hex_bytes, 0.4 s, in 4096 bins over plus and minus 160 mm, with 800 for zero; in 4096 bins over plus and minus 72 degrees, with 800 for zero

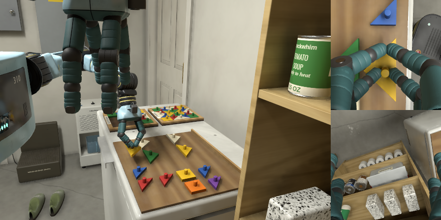R -76 75 306, 0 100 0, -3 0 100, 112, tips 19 -66 131, 19 66 131, -19 66 131, -19 -66 131. L -103 392 776, 15 91 -39, -93 0 -36, 0, tips 19 7 130, 19 -6 130, -19 -13 132, -19 11 132. Base. Camera 473, 1 32 95, 100 -2 0

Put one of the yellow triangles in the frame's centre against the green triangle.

80080080080080080000080080080080080080080080080080080080054768C61596A7FF500FFF800800800800800800800800800800800800800800800
